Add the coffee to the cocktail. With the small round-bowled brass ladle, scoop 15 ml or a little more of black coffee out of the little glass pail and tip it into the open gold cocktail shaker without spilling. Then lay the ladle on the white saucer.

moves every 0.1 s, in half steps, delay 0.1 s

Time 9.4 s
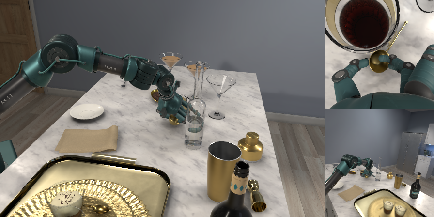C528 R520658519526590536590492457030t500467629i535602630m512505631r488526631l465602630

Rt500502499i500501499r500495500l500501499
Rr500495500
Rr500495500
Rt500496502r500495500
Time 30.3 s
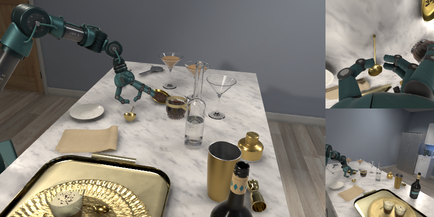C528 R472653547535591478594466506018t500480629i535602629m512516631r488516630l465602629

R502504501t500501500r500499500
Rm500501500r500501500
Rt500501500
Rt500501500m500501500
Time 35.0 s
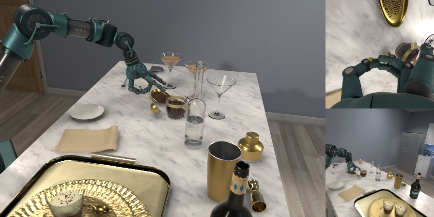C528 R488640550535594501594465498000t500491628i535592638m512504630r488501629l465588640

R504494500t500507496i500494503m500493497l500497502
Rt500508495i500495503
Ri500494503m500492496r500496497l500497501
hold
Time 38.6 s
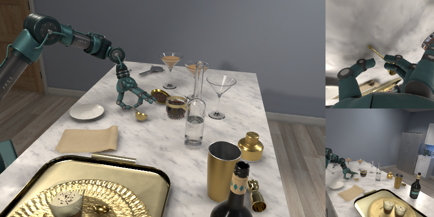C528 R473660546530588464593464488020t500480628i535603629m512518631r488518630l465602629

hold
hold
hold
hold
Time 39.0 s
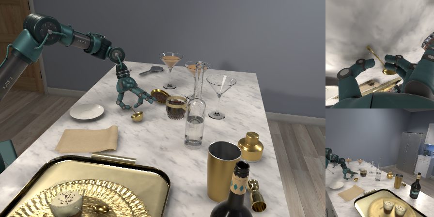C528 R473660546530588464593464488021t500479628i535603629m512518631r488518631l465602629

hold
hold
hold
hold
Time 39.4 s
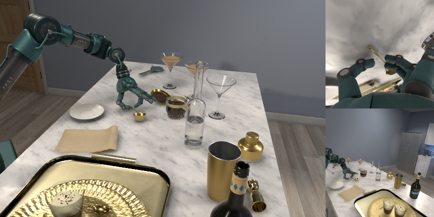C528 R473660546530588464593464488021t500479628i535603629m512519631r488518631l465602629

hold
hold
hold
hold
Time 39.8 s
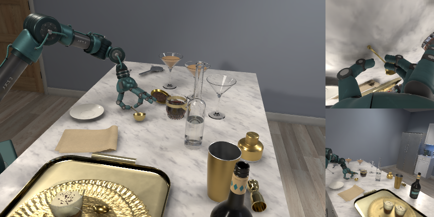C528 R473660546530588464593464488021t500479628i535603629m512519631r488518631l465602629

hold
hold
R501500498502494501500t500503500m500498500r500498500
R502498497503484502500i500499501r500499500
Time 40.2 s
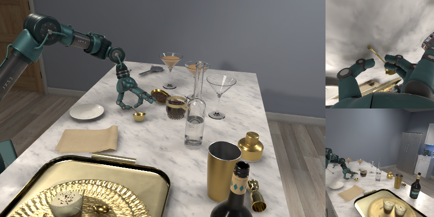C528 R473660546530588464593464488021t500479628i535603629m512519631r488518631l465602629

R503494495505474503500t500506498i500497502m500496498r500496498l500496504
R505494496505468503500t500500501i500499500m500499500r500499500l500501500
R506492494504466505500t500503499i500499501m500497499r500497499l500498502
R506494494506466506500t500499501i500502498m500500501r500500501l500501499
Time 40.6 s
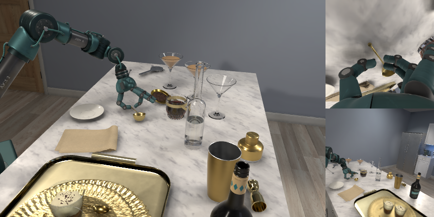C528 R474659545534590473594466505015t500483628i535601630m512516630r488516630l465602630

R506496494507466504500t500502499i500500501m500498500r500499500l500500499
R504502493507464504500t500499501i500500499m500501501r500501501l500502498
R506504494506464506500t500499500i500502498l500503497
R507506493506466506500i500502498l500503498
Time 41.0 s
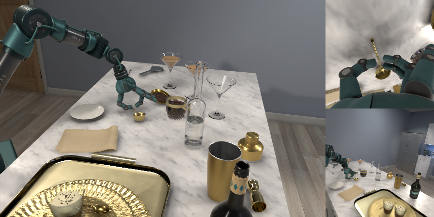C528 R475659544536592485591469527014t500483628i535601631m512515630r488515630l465599632

R505512496505474503500l500504496
R502520497503482502500l500502498
hold
R501506498
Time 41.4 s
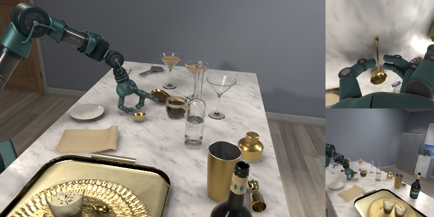C528 R476662544536593493586470541015t500482628i535603629m512516631r488516631l465602629

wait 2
Rt500503500m500496500r500496500
R500502500t500505500m500495500r500495500
Rm500495500r500495500
R500502500500498500500t500504500m500495500r500495500
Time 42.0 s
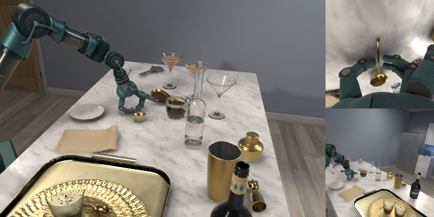C528 R476662544536593493586470541011t500484628i535603629m512513631r488513631l465602629

R500500500t500504500m500495500r500495500
Rt500504500m500495500r500495500
Rt500504500m500495500r500495500
Rt500501498i500499501m500498498r500498498
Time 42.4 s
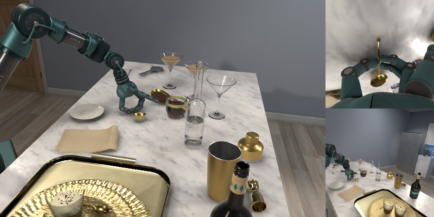C528 R476662544536593494586470542001t500488629i535603629m512507631r488507631l465602629

Rt500506496i500495504m500495496r500495496l500495504
Rt500510493i500494505m500492494r500492494l500494505
Rt500511492i500494505m500491494r500492494l500494505
Rt500511493i500494505m500490495r500491495l500494505
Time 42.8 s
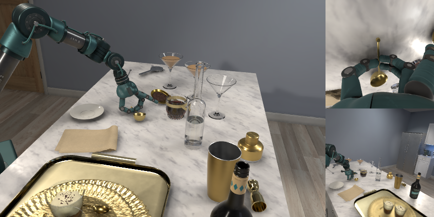C528 R476662544536593494586470542000t500489628i535599632m512506630r488506630l465599632

Ri500494505l500494505
Rt500510494i500493505l500493505
Ri500493504m500490494l500493504
Ri500494504r500490495
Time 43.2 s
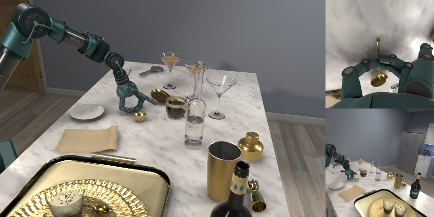C528 R476662544536593494586470542000t500490627i535592638m512506631r488506630l465592638

Ri500494504r500490494l500495503
Rt500507497i500494503m500492495r500492495l500493504
Rt500504499i500499500m500494496r500494496l500495503
Rt500502500m500496497r500496497l500499500
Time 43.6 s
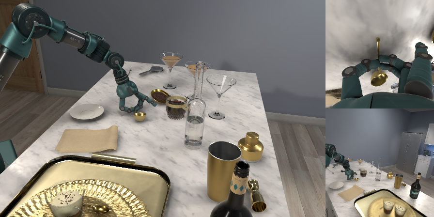C528 R476662544536593494586470542000t500491626i535584643m512506630r488506630l465585642

Rt500500501i500504497m500498498r500498498l500505497
Ri500506496r500498499l500508495
Ri500507496l500509495
Ri500507496r500497499l500507496
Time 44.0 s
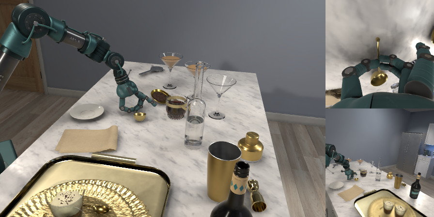C528 R476662544536593494586470542000t500490627i535588640m512506630r488506630l465588640

Rt500500501l500504497
Ri500502498l500502498
hold
hold
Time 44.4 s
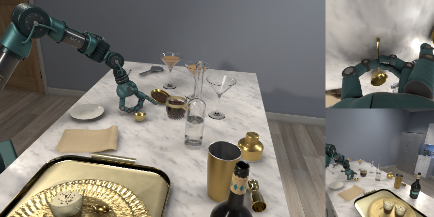C528 R476662544536593494586470542000t500490627i535593637m512506630r488506630l465593637

hold
R500502500
R500500500
R500498500
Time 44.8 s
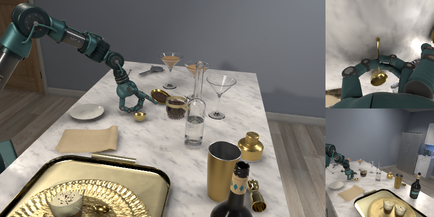C528 R476662544536593494586470542000t500490627i535594636m512505629r488506630l465594636

hold
hold
R499500502
hold
hold
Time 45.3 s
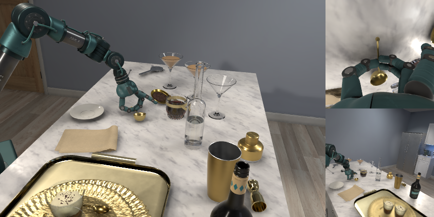C528 R476662544536593494586470542000t500490628i535594636m512505629r488505630l465594636

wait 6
Ri500501500m500498500r500498498l500501500
hold
hold
R500500500t500502499l500502498
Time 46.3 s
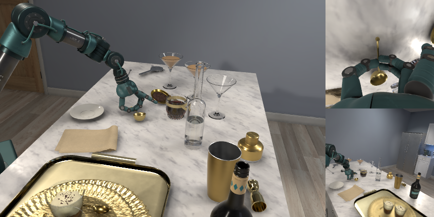C528 R476661544536593494586470542000t500489628i535595635m512505630r488505630l465596635

R500498500502500501500
R500498500503500502500t500503499i500499501r500497499l500502499
Rt500504498i500498501m500497499r500496498l500497502
R501498498504500500500
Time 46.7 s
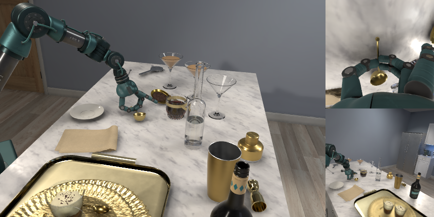C528 R476661544535594495586470541000t500489628i535595636m512505630r488505630l465598633

R500496500506500501500t500505497r500495497l500499501
Rt500506497i500498502m500496498
R500496500503500502500i500497502l500504497
R500496500503500502500t500507496i500496502m500495498r500494497
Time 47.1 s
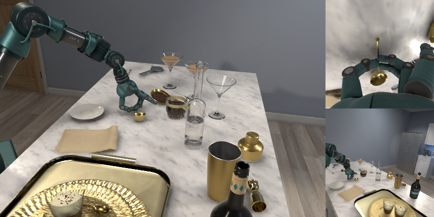C528 R476661544534594497586470540000t500490628i535593637m512505630r488505630l465593637

R500498500503500502500i500499501
Rt500508495i500498501m500494497r500493496l500499501
R500500500
Rt500509494i500499500m500493496r500492495l500498501
